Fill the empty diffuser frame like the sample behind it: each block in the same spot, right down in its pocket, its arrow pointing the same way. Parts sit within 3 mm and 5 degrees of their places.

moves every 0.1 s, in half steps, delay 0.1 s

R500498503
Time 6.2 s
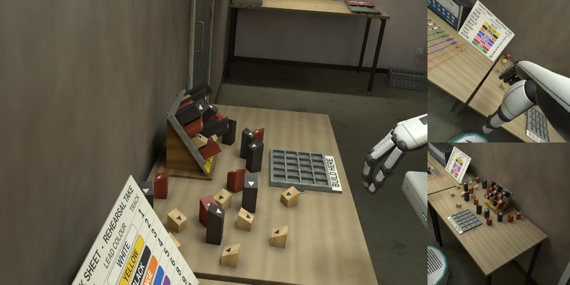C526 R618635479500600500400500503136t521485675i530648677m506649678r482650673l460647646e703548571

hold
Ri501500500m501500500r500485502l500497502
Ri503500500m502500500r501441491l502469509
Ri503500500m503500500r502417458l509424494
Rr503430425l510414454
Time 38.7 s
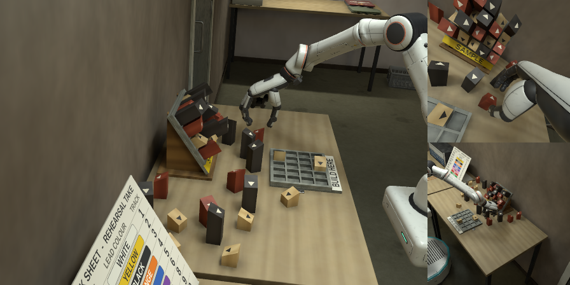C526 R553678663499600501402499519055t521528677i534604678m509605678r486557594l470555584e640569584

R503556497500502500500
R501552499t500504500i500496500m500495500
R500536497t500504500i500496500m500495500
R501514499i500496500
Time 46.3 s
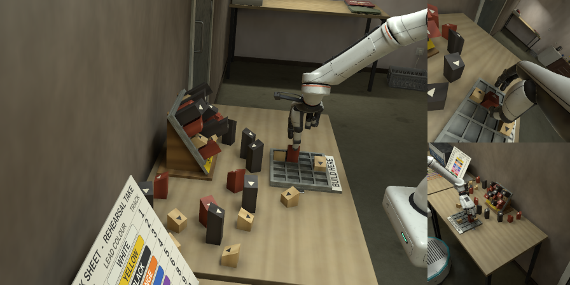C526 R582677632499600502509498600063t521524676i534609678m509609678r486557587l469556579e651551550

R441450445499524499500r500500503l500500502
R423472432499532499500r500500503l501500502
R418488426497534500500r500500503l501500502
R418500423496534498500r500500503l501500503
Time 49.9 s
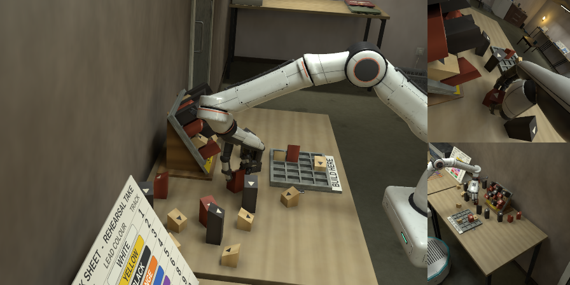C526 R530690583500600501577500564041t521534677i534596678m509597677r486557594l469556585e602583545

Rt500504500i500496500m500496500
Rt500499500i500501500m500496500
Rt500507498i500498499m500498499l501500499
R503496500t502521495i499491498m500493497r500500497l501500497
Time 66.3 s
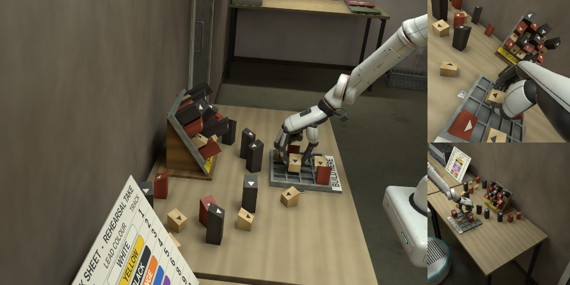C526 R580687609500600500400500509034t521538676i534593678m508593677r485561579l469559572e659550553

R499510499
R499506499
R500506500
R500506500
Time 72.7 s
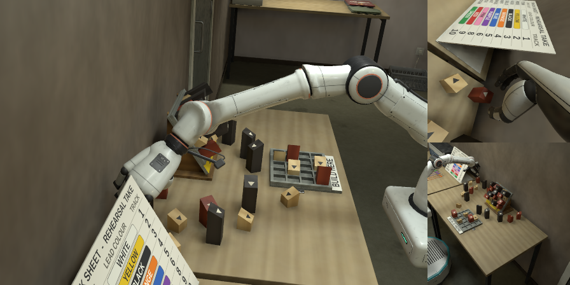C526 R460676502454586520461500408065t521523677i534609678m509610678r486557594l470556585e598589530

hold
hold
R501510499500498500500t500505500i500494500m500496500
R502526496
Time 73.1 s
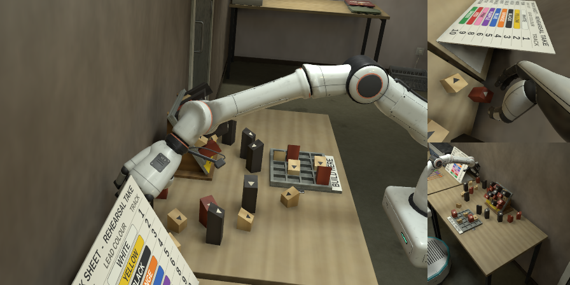C526 R460676502454586520461500408065t521523677i534609678m509610678r486557594l470556585e598588530

R502544496500498500500t500505500i500494500m500496501
R503550497t500504500i500494500m500496501
R503542500t500504500i500494500m500495500
R501524501t500504500i500494500m500494500
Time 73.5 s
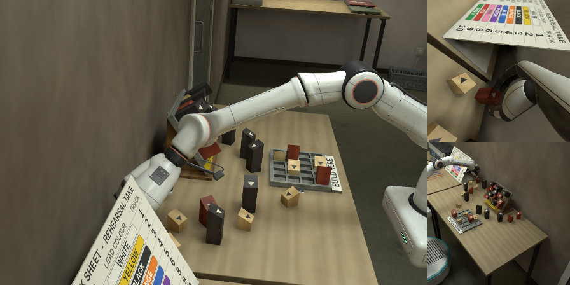C526 R460687501454587519462501407051t521530677i534600678m509604678r486557594l470556585e596592529

R501508501t500504500i500494500m500494500
Rt500504500i500494500m500495500
Rt500504500i500494500m500494500
Rt500505500i499493500m500494500
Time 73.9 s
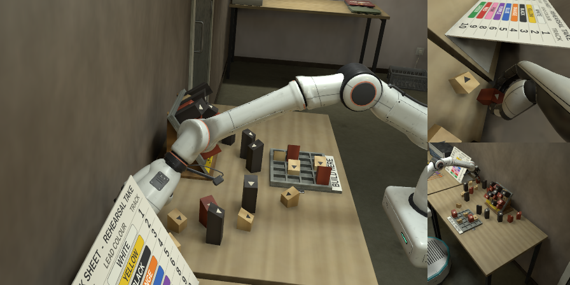C526 R460689501454586519463500407039t521534677i534593679m509597678r486557594l470556585e595593529

Rt500500499i499499500m500494500
Rt500508498i499495498m500497498l500500499
Rt502523494i498489496m500492496r500501497l500500497
Rt503536490i498483495m500487494r500500496l501500496
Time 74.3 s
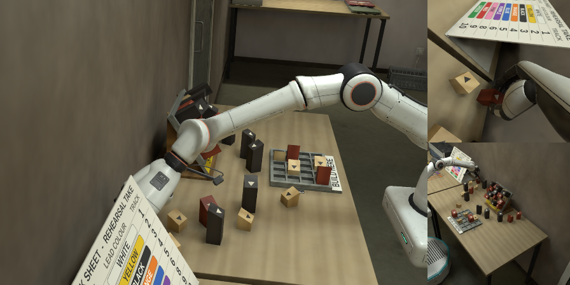C526 R460689501454587519463500407036t521534676i534591678m509593678r486557594l470556585e595593529

R504494502t504539488i497481494m499484494r500500496l501501496
R504476502m499484493r500500496l501501496
R508454506500504500500i497480493m499483493r500500496l501501496
R523436522500516500500r500501496
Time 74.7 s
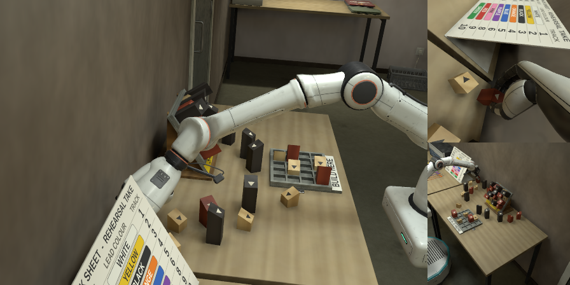C526 R460686501453586519462500407034t521537676i533591678m508593678r486557588l470557579e596592529

R541432536500528500500r500501496l500501497
R549440544500536500500
R549456544500538500500r499501496l500501497
R547472541501536499500
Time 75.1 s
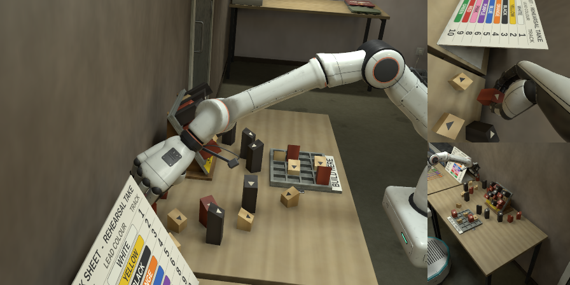C526 R467674508457586527446499416034t521537676i534591678m509593678r486558584l470558576e605578530

R544476538501532499500r499501497l500501497
R542480537501530499500
R540482537501530499500r500502498
R537484534503528497500
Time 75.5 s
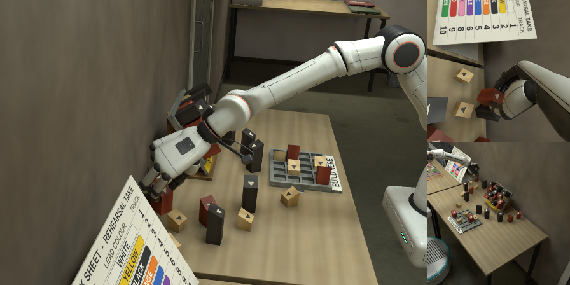C526 R476669518465587536427499431034t521537676i534591678m509593678r486559580l469559573e615569530

R534486534503528497500
R535486535503528500500
R538488538503528500500
R542486543501532499500
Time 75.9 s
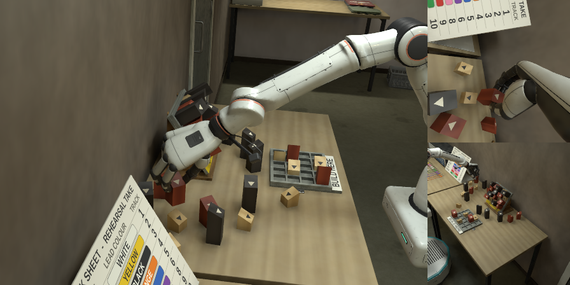C526 R485666526474587543414499450034t521537676i534591678m509593678r486560580l469559572e621564530

R545486546501538499500
R548486549503540500500
R548486549503538500500
R548488549503538497500
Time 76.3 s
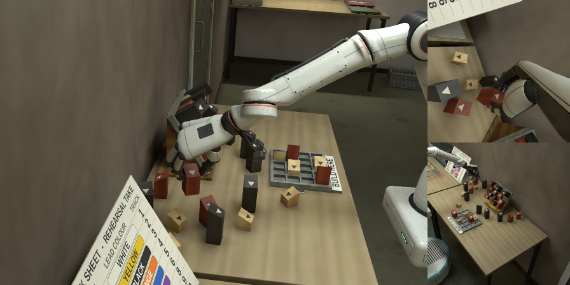C526 R494664535485587547404499471034t521537676i534591678m509593678r486560580l469559572e628560530

R549490550503540497500
R548492549501538499500
R549492550501538499500
R548492551503540497500
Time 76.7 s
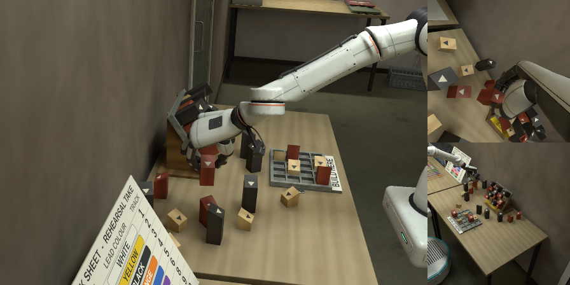C526 R506662547500587549400499502034t521537676i534591678m509593678r486560580l469559572e632557530

R548494551503540497500
R549496550503538497500
R549496550501538499500
R548496551501538499500
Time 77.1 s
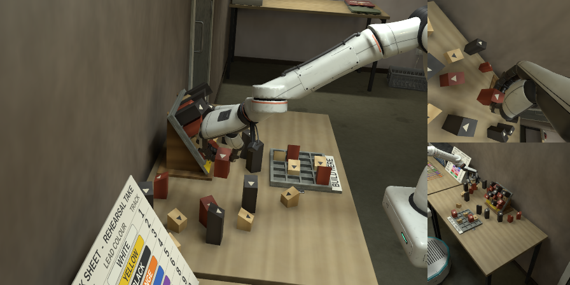C526 R517661558514587547405500530034t521537676i534591678m509593678r486560580l469559572e634556531

R549496553503538497500
R549498553503538497500
R549498553501540499500
R549498553501540499500
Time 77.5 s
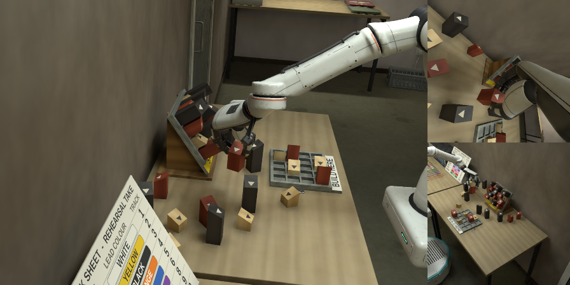C526 R526660567525587542415500552034t521537676i534591678m509593678r486560580l469559572e634556533

R549498553500538497500
R550502554500538497500
R552502553501538499500
R550502551503538497500
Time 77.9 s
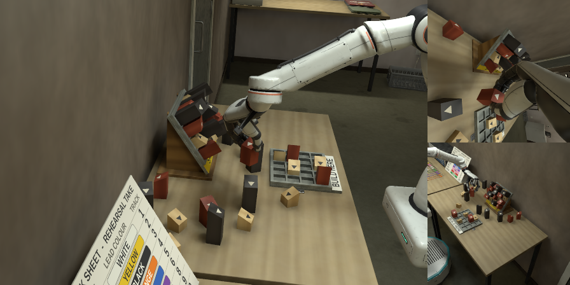C526 R538661580537587531436500577034t521537676i534591678m509593678r486560580l469559572e633557536

R550504554502538496500
R550506554500540497500
R552506553501540499500
R550508551501538499500
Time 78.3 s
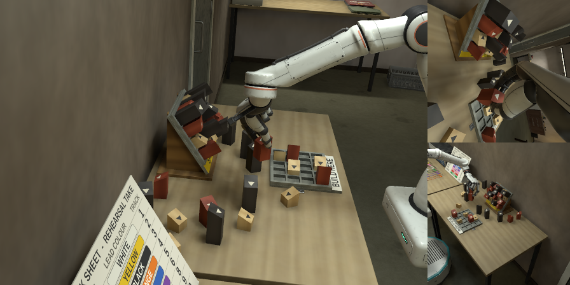C526 R547661589545587521457500590034t521537676i534591678m509593678r486560580l469559572e631558539

R552510553501538499500
R553512554500538497500
R552514553500536497500
R549522550501534499500
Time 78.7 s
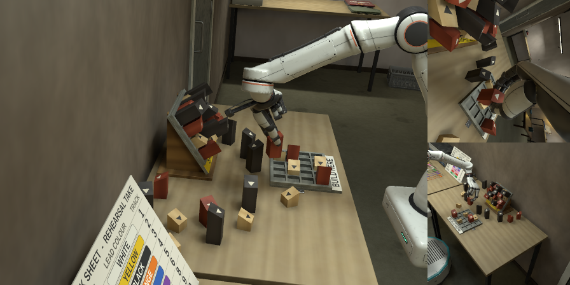C526 R558664600549587507484500599034t521537676i534591678m509593678r486560580l469559572e629560544

R544526544501532499500
R531528531501522499500
R518524516501512499500t503537488m499484494r499501499
R508514506
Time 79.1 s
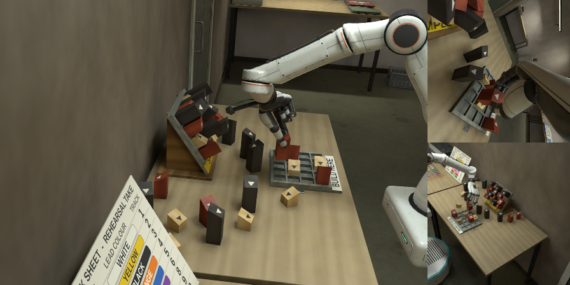C526 R567669609549587496507501600034t521537676i534591678m509593678r486560580l469559572e626562550

hold
hold
hold
hold
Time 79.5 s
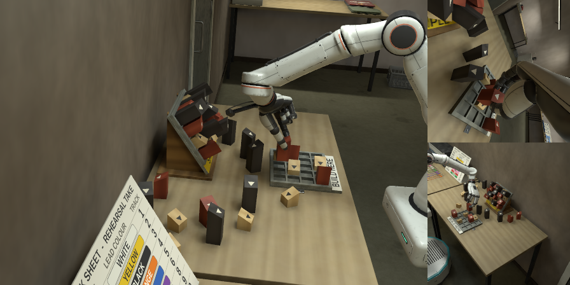C526 R568671610550587496509500600034t521537676i534591678m508593678r485561579l469559572e624563551

hold
R500498497
hold
hold
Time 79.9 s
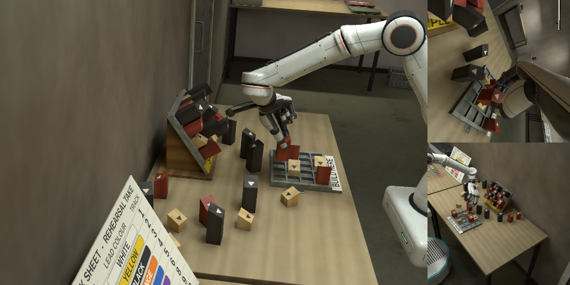C526 R567671610550587496509500600034t521537676i534591678m508593678r485561579l469559572e624563551

R503498500
hold
R503498500500502500500
R503502503500508503500
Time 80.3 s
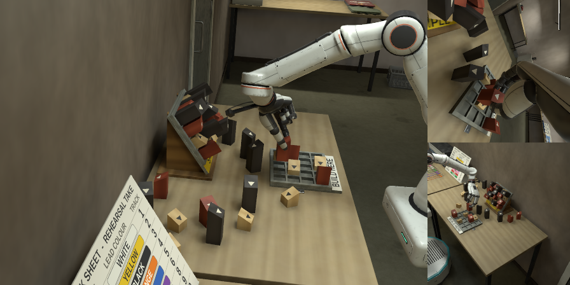C526 R568671610550587496509500600034t521537676i534591678m508593678r485561579l469559572e624563551

R503510506500514503500
R501522504500510503500
R501532501
R503536500
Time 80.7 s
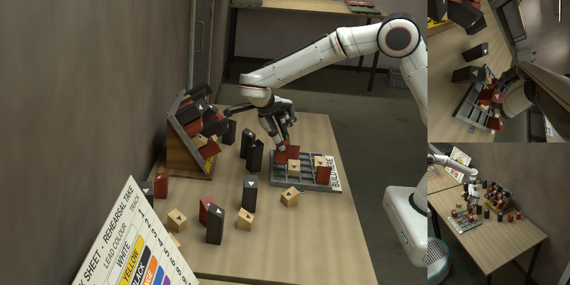C526 R567675610548587492516500599034t521537676i534591678m508593678r485561579l469559572e622565552

R503532500500500500500
R501524499
R501512499
R501506499
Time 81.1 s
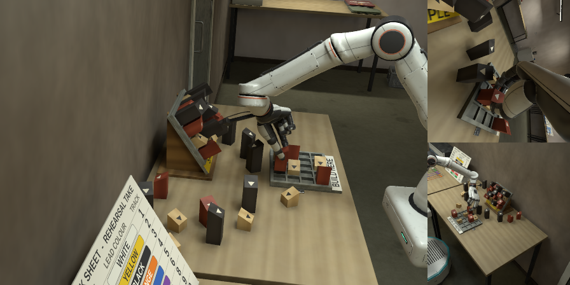C526 R567682611548587492516500599034t521537676i534591678m508593678r485561579l469559572e619567554

R503506500500500500500
R503506500
R501506499
R501504499
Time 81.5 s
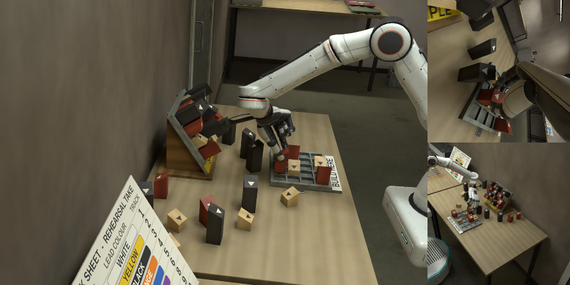C526 R567683611548587492516500599034t521537676i534591678m508593678r485561579l469559572e619568554

R501504499
R503506500
R503506500
R503506500
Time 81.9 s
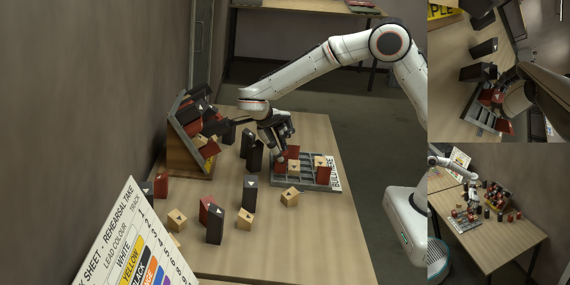C526 R568685610548587492516500599034t521537676i534591678m508593678r485561579l469559572e618569554

R501508499
R501510499
R501508499
R503510500
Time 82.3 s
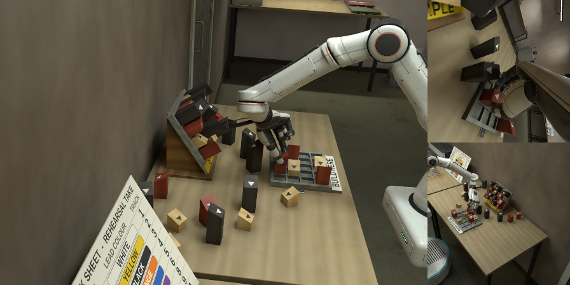C526 R567686610548587492516500599034t520537676i533591678m508593678r485561579l469559572e617569554

hold
hold
R503500500t503527492i499486496m500489496
R504502499t501508498i500496499m500497499
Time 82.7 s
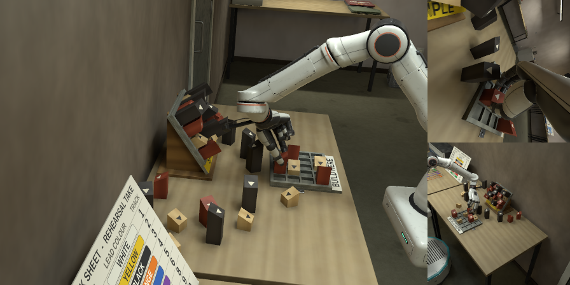C526 R567687610548587492516500599034t520537676i533590678m508593677r485561579l469559572e617570554

R503502497t500499500i500501500m500501500l500500501
Rt500499500l500500501
R503500497t500499500i499502500m500502500l501500500
R503494497t500498500i499502500m500502500l501500500
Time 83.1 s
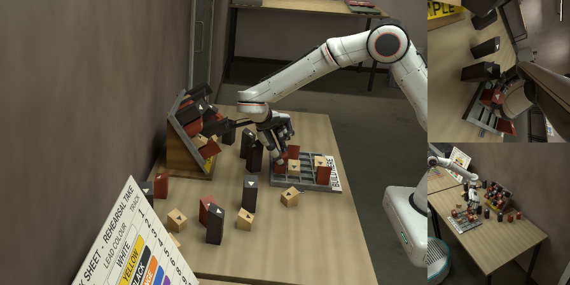C526 R567687610548587492516500599038t520534676i534593678m508594678r485561579l468559573e617570554

R503472497t500495500i500508500m500506500r500499502l501499502
R503450497500502500500t501490500i500514500m500511500r500498506l501497504
R499428493500506503500t501490500i501514500m501512500r500498505l501498508
R495418488500510503500t501494500r500498509l500500505
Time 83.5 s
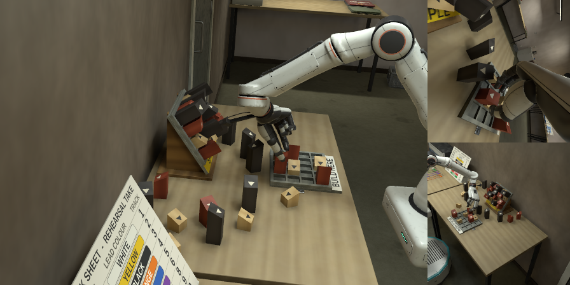C526 R567680610548587492517500599055t520527676i533604678m508603678r485559583l469557576e619567553

R488430475501520507500r500500506l501500503
R482452463503530509500r500501505l501500502
R479472454504536510500m500501500r500500503l501500502
R479482454504538510500r500500503l500500502
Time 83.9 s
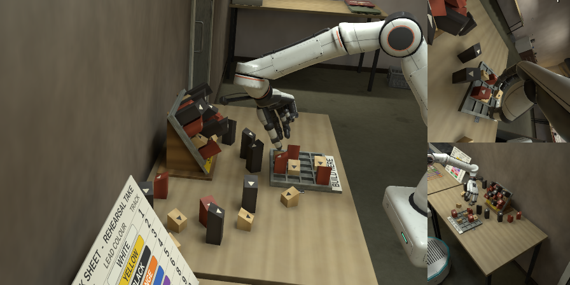C526 R564667605541590487530500595065t521523676i534610678m509609678r485558590l469557580e623564551

R482486454504536510500r500499502l500500502
R479490454504536510500r500499502
R479492451505536509500l501499501
R481496453505538509500l501499501
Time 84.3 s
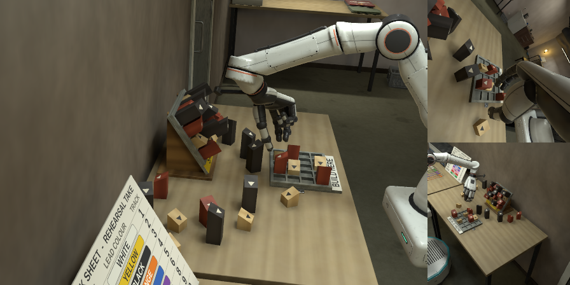C526 R558664593527594481558500582065t521523676i534610678m509610678r486557594l469557583e621566550

R481496453507538510500l501499501
R479498454508536509500
R479500451510536507500
R479502451508536506500
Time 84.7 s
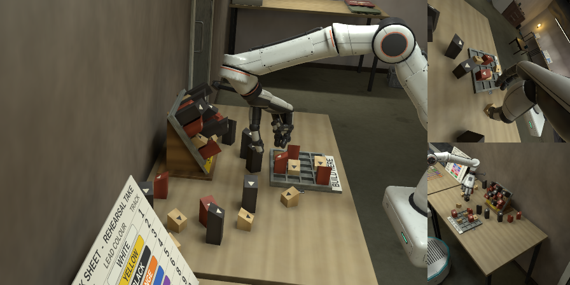C526 R553664583515597481578500563065t521523676i534610678m509610678r486557594l470556584e618568548

R479502451508536506500
R479502454510536507500
R479504451510536507500
R478504450510536505500
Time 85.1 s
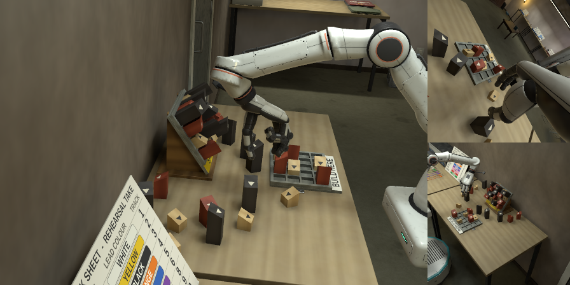C526 R548664572506599487592500539065t521523676i534610678m509610678r486557594l470555584e614570546

R478506452511536503500
R478510452511536503500
R479512454508534503500
R479516457508530503500
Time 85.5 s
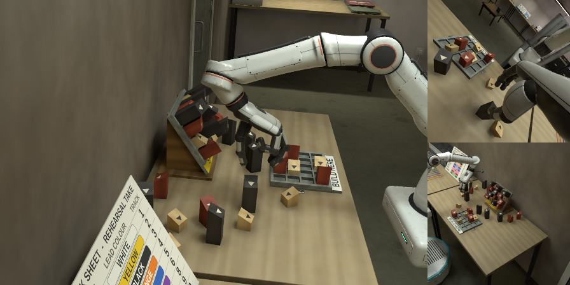C526 R542666562501600496599500512065t521523676i534610678m509610678r486557594l470555584e610574543

R484516468507522502500
R492514483504514502500
R497508494
R501502499
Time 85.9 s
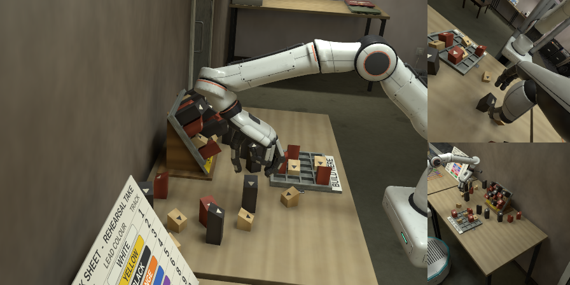C526 R539670556500600501600500497065t521523676i534610678m509610678r486557594l470555584e606578542

hold
hold
hold
R500512500500498500500t500503500i500496500m500497500
